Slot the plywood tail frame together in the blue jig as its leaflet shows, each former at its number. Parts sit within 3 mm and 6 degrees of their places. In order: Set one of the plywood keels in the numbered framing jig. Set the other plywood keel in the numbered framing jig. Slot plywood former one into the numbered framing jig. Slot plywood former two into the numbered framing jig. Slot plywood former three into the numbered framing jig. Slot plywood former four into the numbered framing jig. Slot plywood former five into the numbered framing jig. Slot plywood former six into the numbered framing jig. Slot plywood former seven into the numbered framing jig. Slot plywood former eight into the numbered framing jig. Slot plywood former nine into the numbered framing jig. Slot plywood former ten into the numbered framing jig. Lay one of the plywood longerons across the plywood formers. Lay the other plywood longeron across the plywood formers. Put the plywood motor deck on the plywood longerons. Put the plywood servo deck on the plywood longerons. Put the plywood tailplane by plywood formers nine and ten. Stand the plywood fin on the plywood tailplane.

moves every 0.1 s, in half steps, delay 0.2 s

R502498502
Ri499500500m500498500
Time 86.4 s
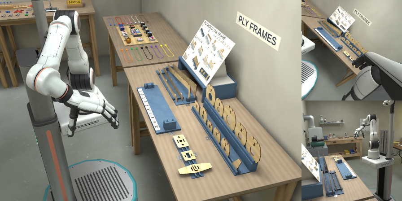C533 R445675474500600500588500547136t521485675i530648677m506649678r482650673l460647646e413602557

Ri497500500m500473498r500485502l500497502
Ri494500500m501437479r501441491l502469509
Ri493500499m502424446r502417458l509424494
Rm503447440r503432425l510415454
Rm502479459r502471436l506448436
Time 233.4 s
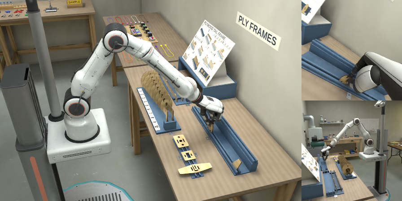C533 R581737562511599501598490519000t522556676i524575678m509563590r486560580l469559573e464611538

R496476499
R492476499499496502500
R487474502500490500500
R485474501500488500500
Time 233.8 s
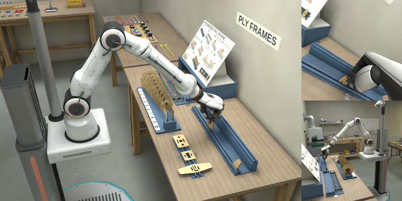C533 R580733562510599501598490519000t522556676i524575678m509564589r486561580l469559572e462609538

R482474502500486500500
R475476504500482500500
R471474505502478501500
R469472504502474501500
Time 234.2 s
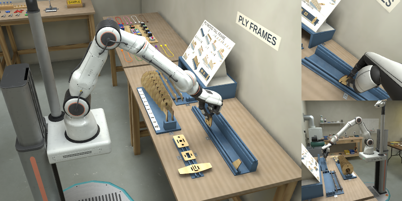C533 R577728563510599501595490529000t522556676i524575678m509564589r486561580l469559572e458607536

R463472504500470500500
R456472506499466502500
R453470507501464503500
R453470507502464501500
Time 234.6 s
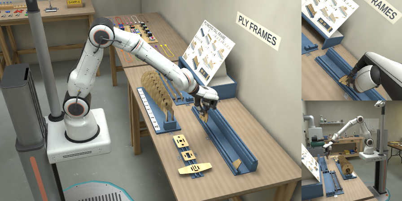C533 R569722565510599503587490548000t522556676i524575678m509564589r486561580l469559572e452604534

R453474507501464503500
R454474505501462503500
R454476505501464503500
R454476505501464503500
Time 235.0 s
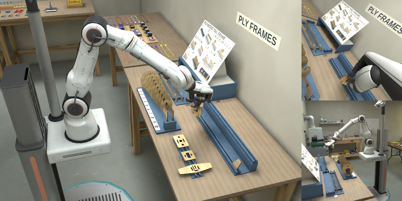C533 R560716567509599506571489569000t522556676i524575678m509564589r486561580l469559572e446602532

R454478505501464504500
R454478505501464504500
R453480507499462504500
R453480507499462504500
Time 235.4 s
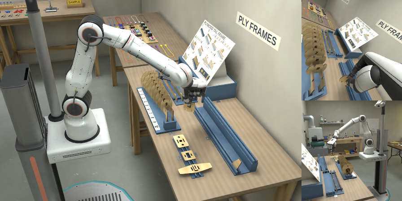C533 R550711569508599508550489586000t522556676i524575678m509564589r486561580l469559572e443601531

R453482507501464504500
R454482505501464503500
R456484506501464504500
R455486508499464504500t503513496
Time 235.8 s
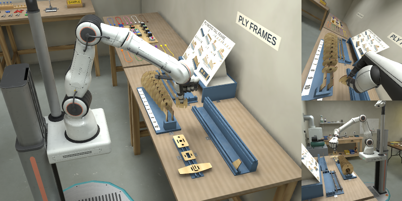C533 R540706571505599510525489596000t522556676i524575678m509564589r486561580l469559572e441600531

R453490507499462504500
R454494505499464504500
R458504505499468504500
R466514505499474504500
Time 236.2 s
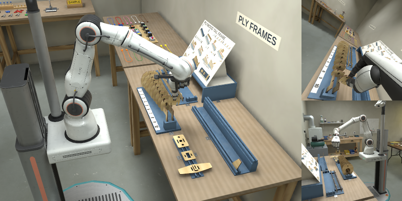C533 R530703573503599511497489599000t522556676i524575678m509564589r486561580l469559572e441600531

R480520502499486504500
R494522498
R499516497
R499510497
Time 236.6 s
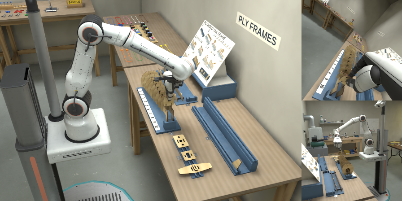C533 R525707574500599510483490598000t522556676i524575678m509564589r486561580l469559572e444601532

hold
hold
hold
R498506499501498498500
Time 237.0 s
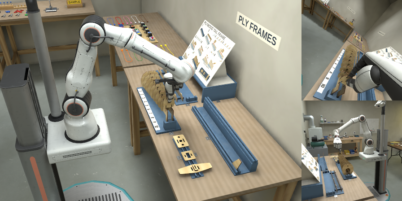C533 R525708574499599510483490598000t522556676i524575678m509564589r486561580l469559572e444601532

R498514499
R499518497
R499518497
R498524499
R498530499
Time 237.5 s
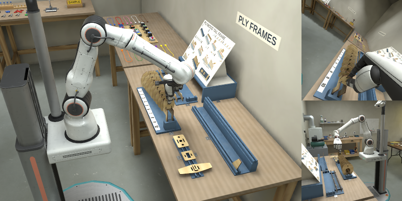C533 R525711574500599511482490598000t522556676i524575678m509564589r486561580l469559572e446602532

R498528499
R498524499
R498516499
R498510499
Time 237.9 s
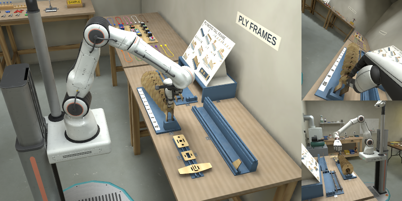C533 R525717574500599510482490598000t522556676i524575678m509564589r486561580l469559572e449603532

R498504499
hold
hold
R498498499
hold
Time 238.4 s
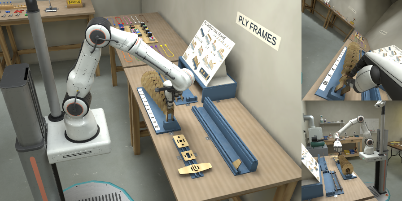C533 R525719574500599511482490598000t522556676i524575678m509564589r486561580l469559572e450603532

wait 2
Rt501508497i501491497
Rt500501500i500498500
Rt500499500i500501500
Rt500499500i500501500
Rt500498500i500502500
Rt501498500i500502500
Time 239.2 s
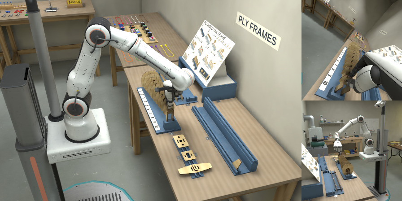C533 R525719574500599510482490598000t522554676i524576679m509564589r486561580l469559572e449603532

Rt500494500i499507499m500498504r500498503l501498503
Rt500496500m500499506r500496505l500498505
Rm500499511r500497509l501496505
Rm500499509r500499507l501498507
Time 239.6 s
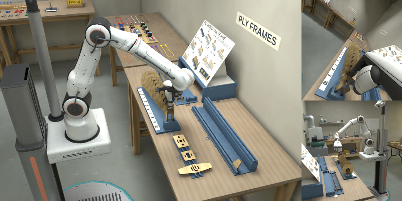C533 R525719574500599510482490598001t522550676i524581678m509563591r486560582l469558574e450603532

R498492499m500501506r500500506l501500505
R498474499i499500500m500500503l500501504
R499458504501502498500m500500503r500500503l500500503
R501450522501508498500r500500503
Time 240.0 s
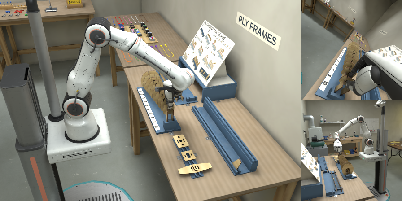C533 R525718574500599511482490598004t522548676i523584678m509563601r486558591l470556582e449603532

R501456545502518501500m500500503
R504472569502530501500l501500501
R504490586500536500500
R506500593500538500500
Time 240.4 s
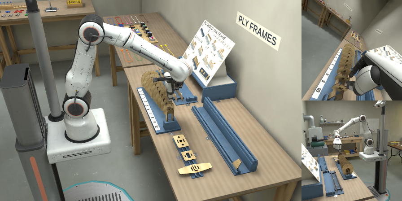C533 R526709581501599511491489599003t522548676i522584678m509562605r486557594l469556584e443601533

R506506593503538499500
R507508591503538497500
R505512590503540497500
R505514590503540497500
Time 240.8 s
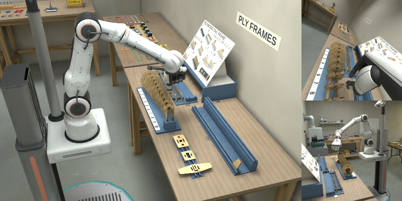C533 R528709602503600510520490598004t522548676i522584678m509562606r486558594l470556585e438600536

R505518590503538497500
R505518589502536494500
R504518580501534496500
R503512560503526497500
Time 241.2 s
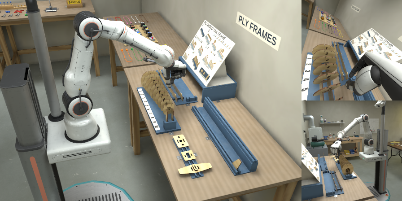C533 R530713622505599509547490588004t522548676i522584678m509562606r486558594l470556585e437600541

R503508541503518497500
R503506533501516496500
R502508532501514498500
R501506534501514498500
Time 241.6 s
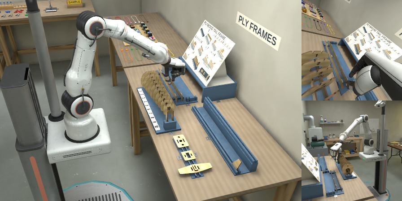C533 R531716634507599508562489578004t522548676i522584678m509562606r486558594l470556585e439601547

R500506530501514498500
R500506525501512498500
R500506523503510499500
R500504523503510499500
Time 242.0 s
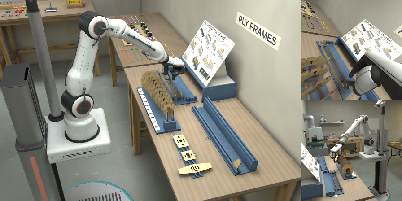C533 R532718641509599507570489571004t522548676i522584678m509562606r486558594l470556585e441603551

R500506523500510500500
R501504522500510500500
R503506522501510498500
R502506524501512498500
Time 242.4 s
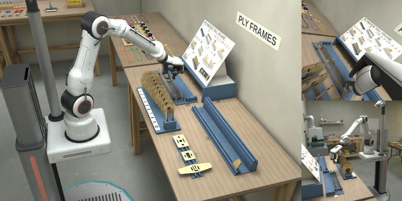C533 R532720647509599507575489566004t522548676i522584678m509562606r486558594l470556585e442604555

R503510535500516500500
R504512544503520499500
R505514548501522498500
R506518557501524498500
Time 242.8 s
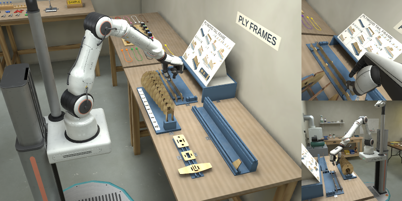C533 R533723654510599506581489557004t522548676i522584678m509562606r486558594l470556585e444607561

R507528577501532498500
R507540589501536498500
R507548591501538498500
R506550574501532498500
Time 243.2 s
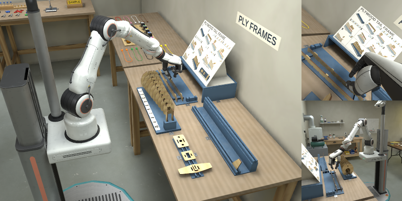C533 R534728669511599504591489539004t522548676i522584678m509562606r486558594l470556585e448614573

R503552547501520498500
R501548522503510499500
R498542506
R498534499
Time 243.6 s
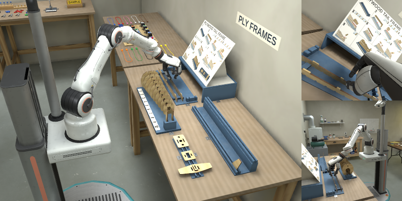C533 R536741683511599501598489519004t522548676i522584678m509562606r486558594l470556585e452632592

R497528497
R499518497
R499506497
hold
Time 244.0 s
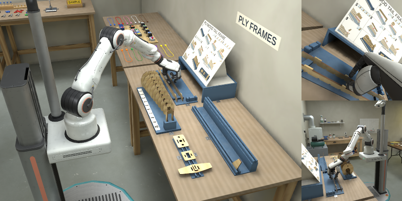C533 R536748684511599502597489519004t522548676i522584678m509562606r486558594l470556585e453634593

hold
hold
Rt499504500i500496500
hold
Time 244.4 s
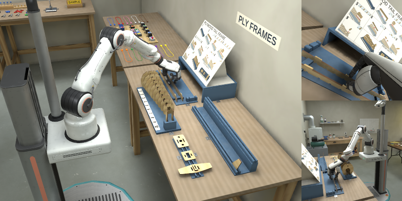C533 R536748684511599502597488519004t522548676i522584678m509562606r486558594l470556585e453635594

Rt500504500
Rt500504500i500496500
Rt500504500
Rt500504500i500496500
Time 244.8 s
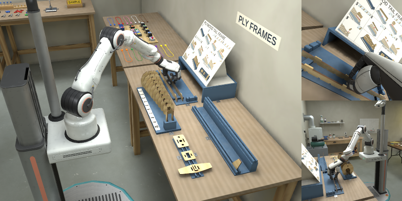C533 R536748684511599502597488519000t521553676i523580678m509562606r486558594l470556585e453635594

Rt500502500i501495500
Rt500502499i500497499
Rt501508497i501492497m500500497r500500497l500500497
Rt501514495i502488495m500499495r500500496l501500496
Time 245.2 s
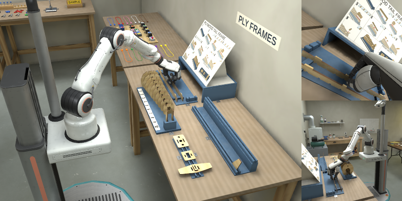C533 R536748684511599502597488519000t521555677i523577679m509562606r486558594l470556585e453635594

R499492497t501515495i502487495r500500496
R499484497i502487495m500500495r500500496l501501496
R499474497m500500495r500500496
R499468497m500500496r500500496l500501497
